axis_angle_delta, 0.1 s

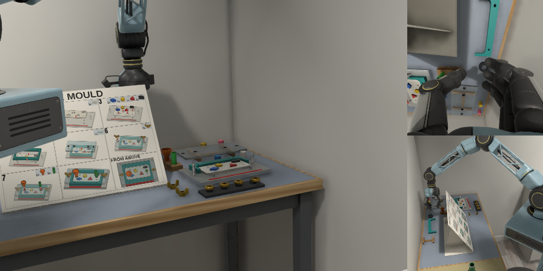R 840 156 932, 2 2 -100, 64 77 3, 36, tips 0 -31 176, 30 28 178, 0 28 178, -30 28 178. Camera -428 -617 1198, 90 39 -21, 39 -92 -5

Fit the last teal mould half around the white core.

position: -1.5 4.6 -2.9; rotation: 0.51 0.86 0.04 0.2; gripper: 3.5; thumb: 0.0 0.0 0.0; index: 0.0 0.0 0.0; middle: 0.0 0.0 0.0; ring: 0.0 0.0 0.0
